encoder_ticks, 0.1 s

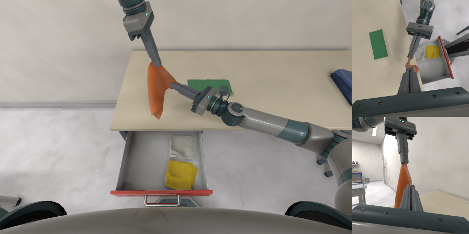R joints 44 45 -72 122 147 15 96, 583 5 1089, 55 83 4, 83 -54 -15, 3. L joints 116 29 -108 98 119 -71 147, 597 69 1187, -2 -24 -97, -99 11 0, 3. Torso joints 797. Base. Head 0 55. Camera 128 0 1511, 57 0 -82, 0 -100 0
2546,2558,1232,3441,3717,2218,3141,3,3363,2380,824,3168,3401,1244,3715,3,797,0,0,2048,2048,2673

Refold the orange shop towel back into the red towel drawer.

2556,2561,1223,3442,3723,2219,3139,0,3363,2380,824,3168,3401,1244,3715,0,797,0,0,2048,2048,2673
